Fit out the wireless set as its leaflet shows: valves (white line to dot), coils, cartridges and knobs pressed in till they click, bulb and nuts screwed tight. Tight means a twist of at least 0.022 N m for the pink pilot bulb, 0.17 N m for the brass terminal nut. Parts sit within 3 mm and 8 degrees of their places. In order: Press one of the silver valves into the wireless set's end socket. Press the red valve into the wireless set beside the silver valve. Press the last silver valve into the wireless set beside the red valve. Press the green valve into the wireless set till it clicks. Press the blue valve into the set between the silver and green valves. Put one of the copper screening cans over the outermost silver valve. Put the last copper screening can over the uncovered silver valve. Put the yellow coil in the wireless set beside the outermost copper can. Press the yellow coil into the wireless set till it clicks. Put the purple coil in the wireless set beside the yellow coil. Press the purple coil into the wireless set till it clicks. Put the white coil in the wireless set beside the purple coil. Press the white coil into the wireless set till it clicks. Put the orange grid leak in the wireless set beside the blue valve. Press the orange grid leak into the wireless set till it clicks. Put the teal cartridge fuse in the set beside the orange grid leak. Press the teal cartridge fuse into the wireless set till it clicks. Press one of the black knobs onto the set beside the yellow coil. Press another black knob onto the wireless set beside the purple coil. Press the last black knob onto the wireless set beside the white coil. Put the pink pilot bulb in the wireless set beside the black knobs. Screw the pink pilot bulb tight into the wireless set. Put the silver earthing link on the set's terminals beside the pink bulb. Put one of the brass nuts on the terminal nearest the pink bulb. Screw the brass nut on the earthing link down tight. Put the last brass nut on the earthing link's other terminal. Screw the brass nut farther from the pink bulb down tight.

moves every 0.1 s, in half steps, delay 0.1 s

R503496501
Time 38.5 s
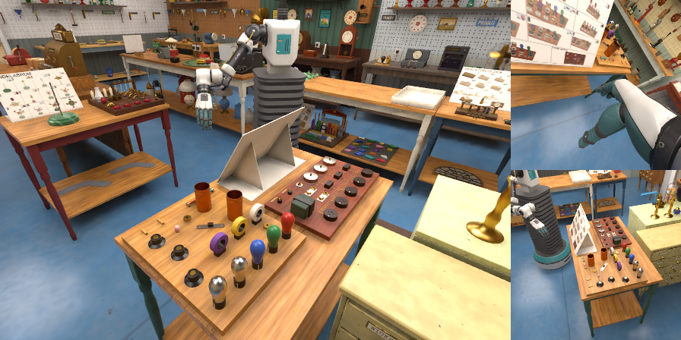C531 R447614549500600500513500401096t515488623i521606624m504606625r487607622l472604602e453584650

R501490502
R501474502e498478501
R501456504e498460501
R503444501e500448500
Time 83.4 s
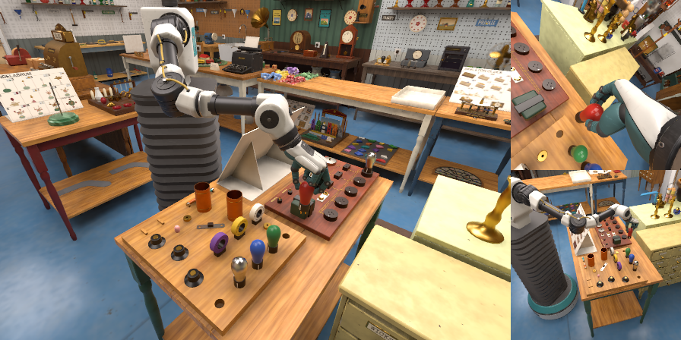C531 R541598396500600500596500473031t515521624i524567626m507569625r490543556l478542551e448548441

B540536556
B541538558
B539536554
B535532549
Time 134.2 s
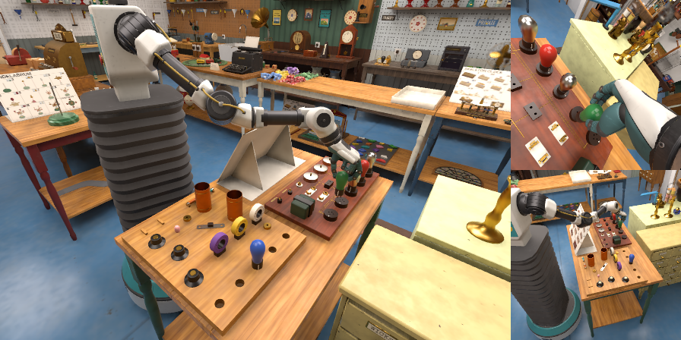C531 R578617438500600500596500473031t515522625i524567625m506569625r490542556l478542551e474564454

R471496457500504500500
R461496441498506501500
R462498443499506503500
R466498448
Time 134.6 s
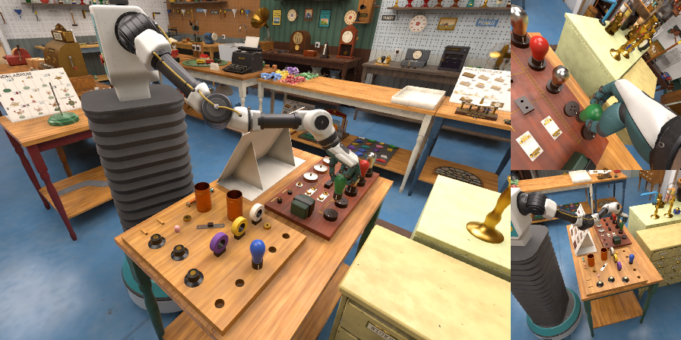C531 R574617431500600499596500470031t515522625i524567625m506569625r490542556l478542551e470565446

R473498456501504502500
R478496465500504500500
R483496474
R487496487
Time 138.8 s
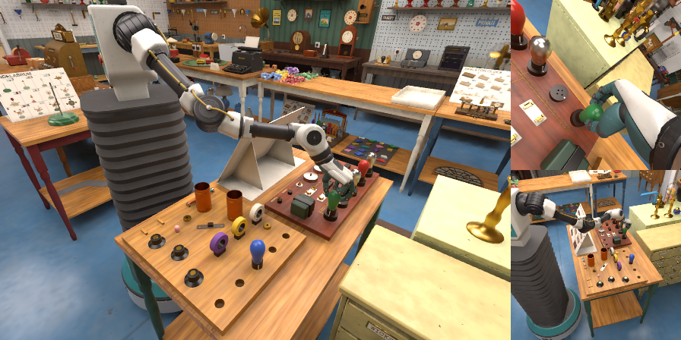C531 R568625420499600498594500467030t515521624i525565625m507568624r490543556l478542551e467565442

hold
R494524502t502528492i498488496m499488496
R494520502t501510498i499496499m500496499
R494516502t500499500i500501500m500501500
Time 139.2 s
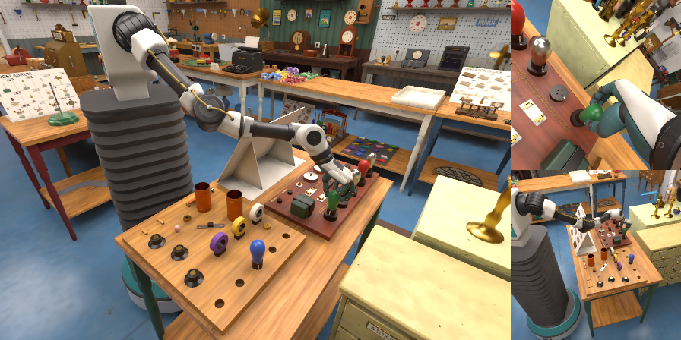C531 R568625420499600498594500467030t515521624i525565625m506568624r490543556l478542551e467565442

R492512503t500497500i500504500m500503500
R493506504t500496500i500505500m500505500
R495488504t500488500i500518500m500515500r500499502l500498504
R497452503t500491500i499517500r500498506l500499503
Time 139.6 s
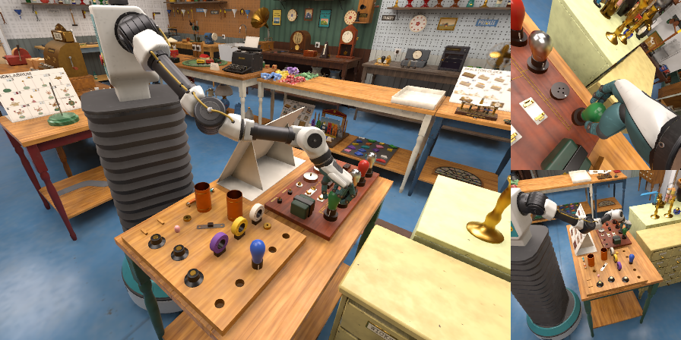C531 R568627420498600499594502467040t515516624i525570625m506573624r490543556l478542551e466566442

R496424501t500495500i499510500m500508500r500499504l501498505
R496402501l500500503
R498390501t500501500r500500502l500500503
R499384503l500500502
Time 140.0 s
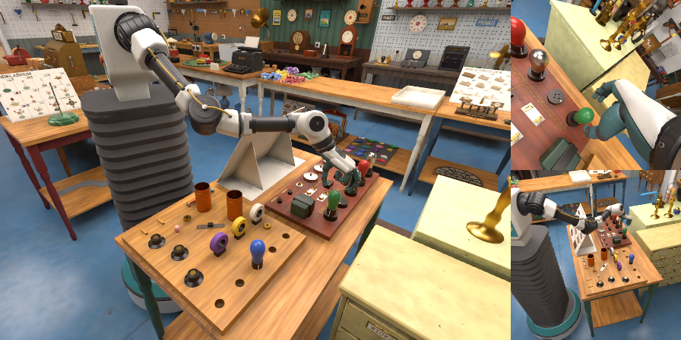C531 R568612420498600498594501466060t515509624i524584625m507584625r490541561l478540556e464563435

R501384504502496499500r500500502
R504398513503484501500r500500502l500500501
R511412521503472501500
R516434528502464499500r500500502l501500501
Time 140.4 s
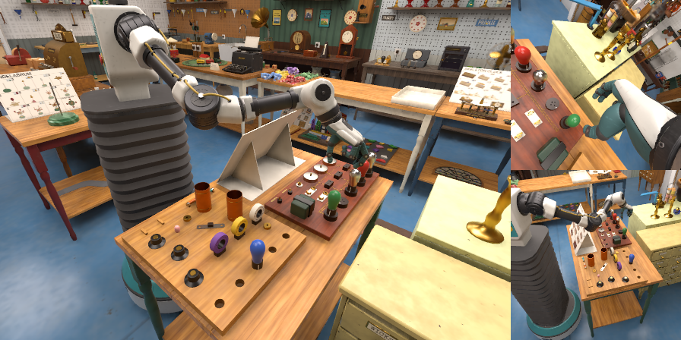C531 R569591421498600499596501473059t515510624i524584625m507584625r490541564l478540558e465555427

R516454530502462499500
R516466530502460499500r500499501
R514472529502462499500r500499501l500499501
R514478529502462499500
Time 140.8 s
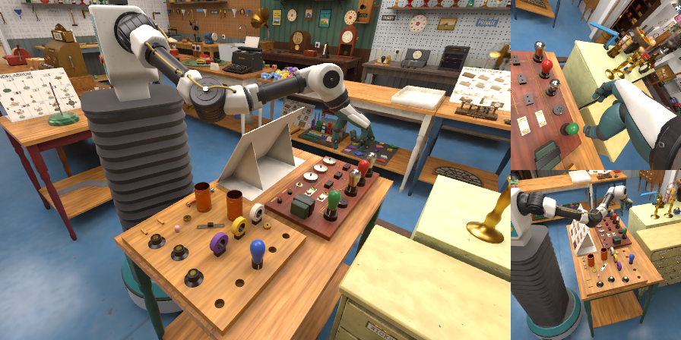C531 R573583427499600500600501500059t515510624i524584625m507584625r490541565l479540559e469550429

R514482529500462500500
R515482531502460499500
R514482529502464499500
R506486519500478500500
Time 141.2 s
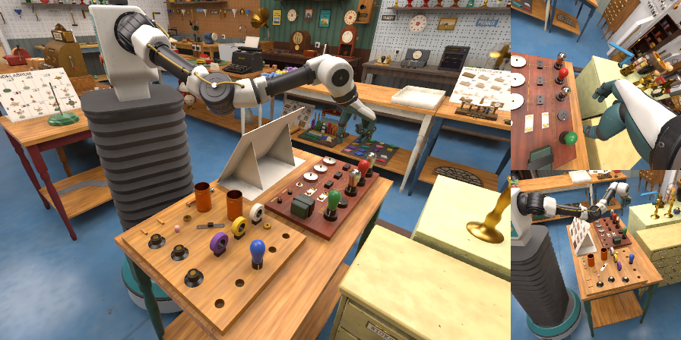C531 R576580433499600500597501526059t515510624i524584625m507584625r490540566l479539560e475548435

R499492511500490500500
hold
R496496499
hold
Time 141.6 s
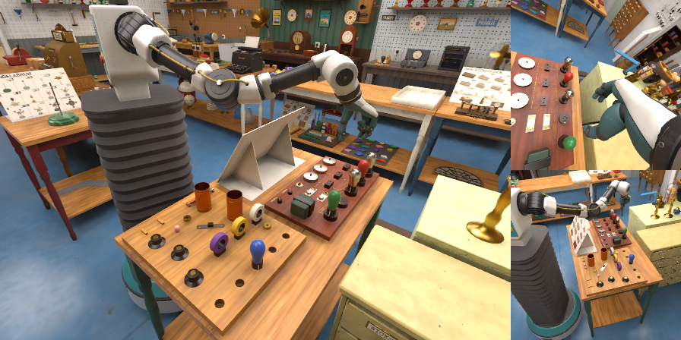C531 R577579434498600501594501533059t515510624i524584625m507584625r490540566l479539560e478546439

hold
B498499499
B492496495
B483493490
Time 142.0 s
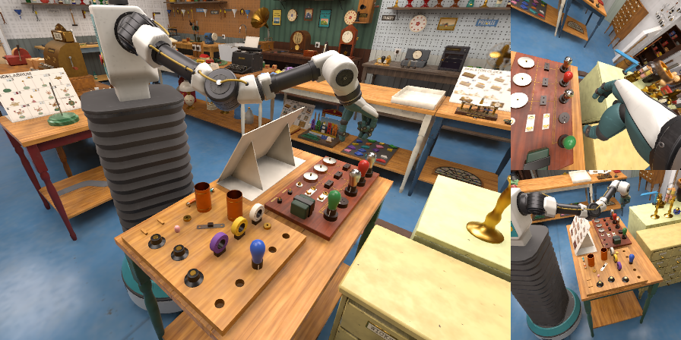C531 R577579433498600500594501533059t515510624i524584625m507584625r490540566l479539560e478546438

B475490484
B468486480
B463484477
B459483476
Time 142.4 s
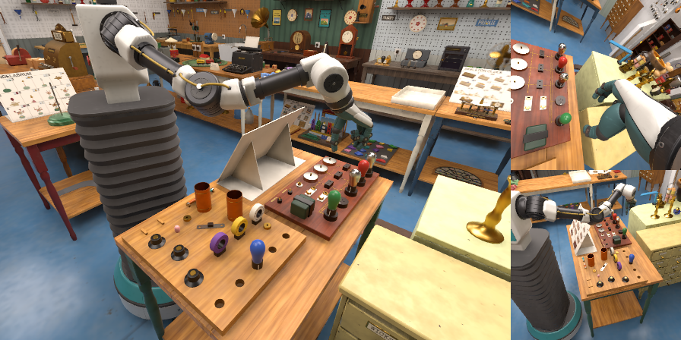C531 R564579413499600500596501528059t515510624i524584625m507584625r490540566l479539560e467545424

B458483475
B461484475
B464485477
B468486480
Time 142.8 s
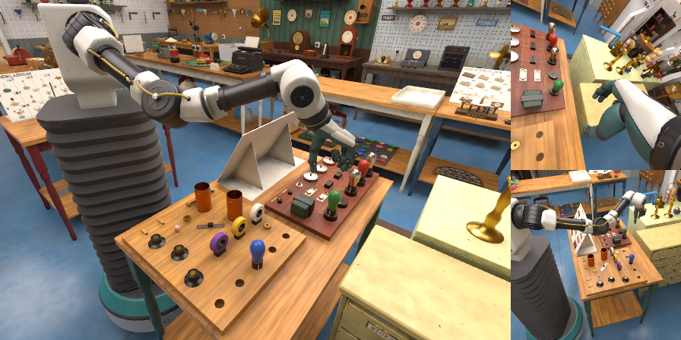C531 R544579384499600501598501520059t515510624i524584625m507584625r490540566l479539560e449546404

B474489484
B482493489
B492496495
B496497497
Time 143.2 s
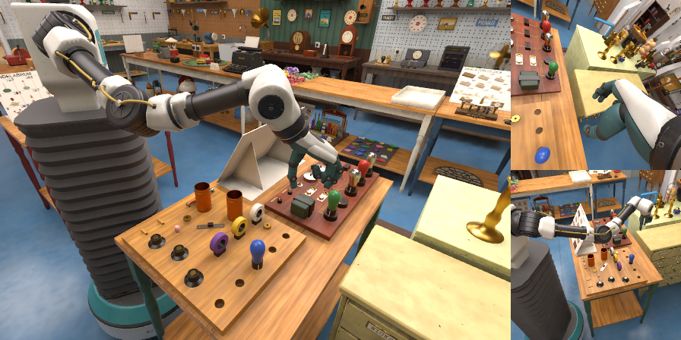C531 R531579368499600501599501516059t515510624i524584625m507584625r490540566l479539560e436546391

B493495495
B487492491
B481487487
B474483483
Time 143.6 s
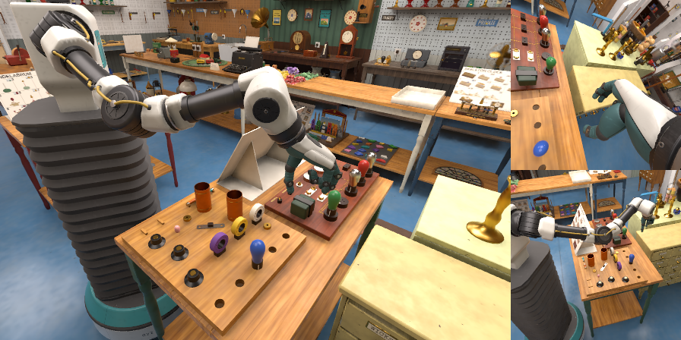C531 R528579363498600500599502514059t515510624i524584625m507584625r490540566l479539560e432546387

B469480479
B467479477
B467478477
B466478477
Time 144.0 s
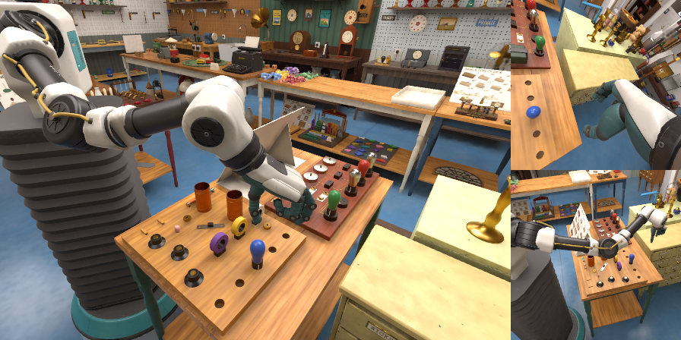C531 R509579337499600501600501508059t515510624i524584625m507584625r490540566l479539560e417545369

B468479478
B471481479
B474483482
B478486485
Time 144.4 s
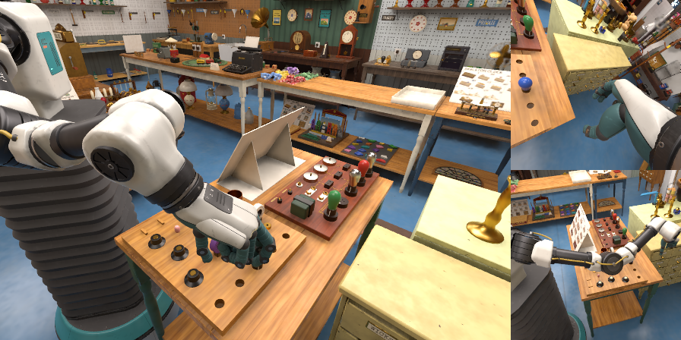C531 R490579315499600501600501501059t515510624i524584625m507584625r490540566l479539560e400546353

B485490489
B492494494
hold
hold
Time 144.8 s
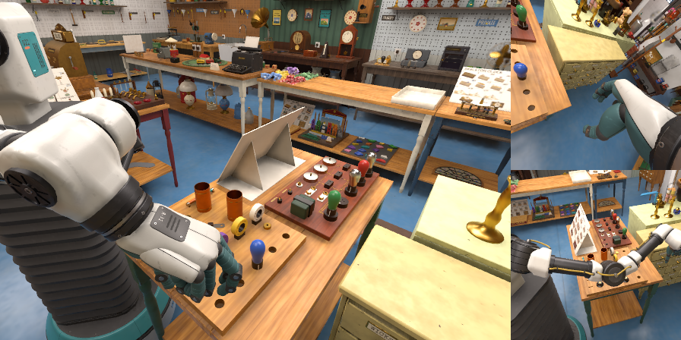C531 R481579306499600501600501498059t515510624i524584625m507584625r490540566l479539560e390546344

hold
hold
hold
hold
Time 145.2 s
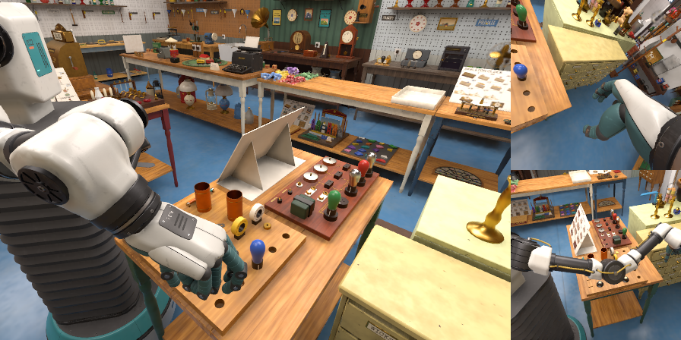C531 R482579307499600501600501499059t515510624i524584625m507584625r490540566l479539560e390546345

hold
hold
hold
R482526510500492500500
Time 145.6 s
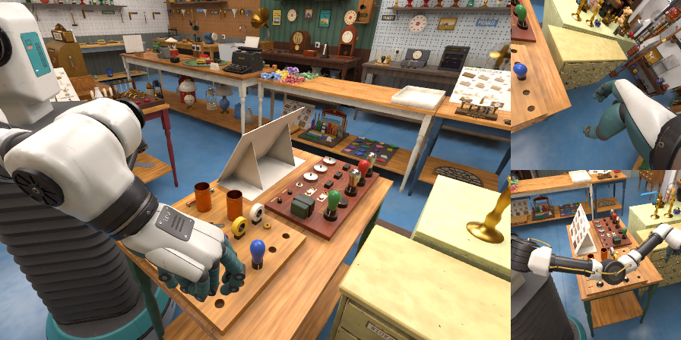C531 R482579306499600501600501498059t515510624i524584625m507584625r490540566l479539560e390546345

R465556516500482500500
R449582519499474498500
R446590520499472498500
R444596523499470498500
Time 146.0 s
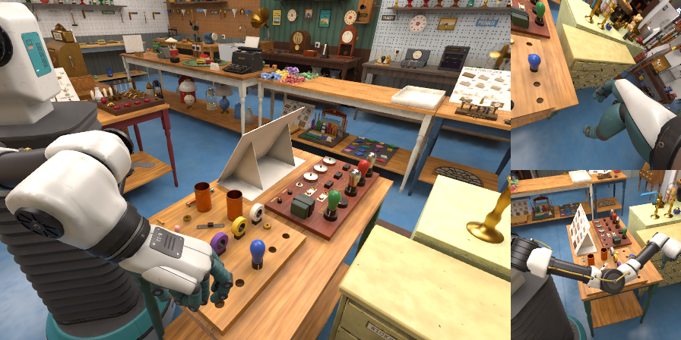C531 R475591309499600500599501511059t515510624i524584625m507584625r490540566l479539560e382549340

R447594524499470498500
R452584520499474498500
R458572518500478500500
R473542513
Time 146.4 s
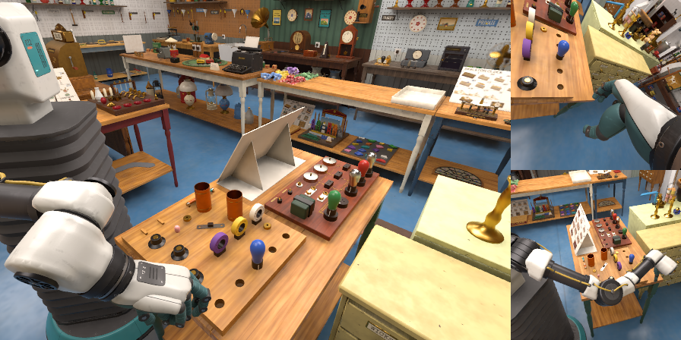C531 R466610313500600499595500530059t515510624i524584625m507584625r490540566l479539560e371553336

R488514508
hold
hold
R499496503 B500500504
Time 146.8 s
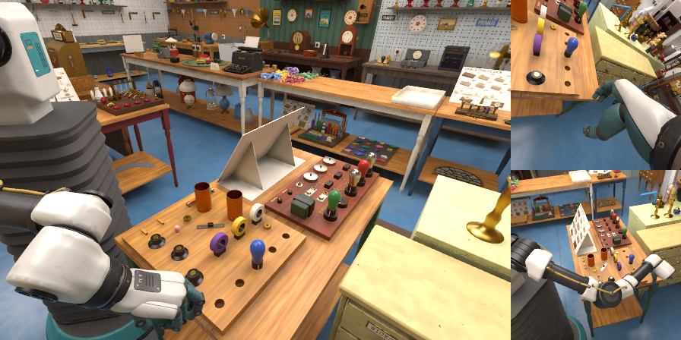C531 R463614314500600500594500534059t515510624i524584625m507584625r490540566l479539560e369554336

B500500516
R499496503500498500500 B501500532
B501500548
R501498504500500500500 B501500558
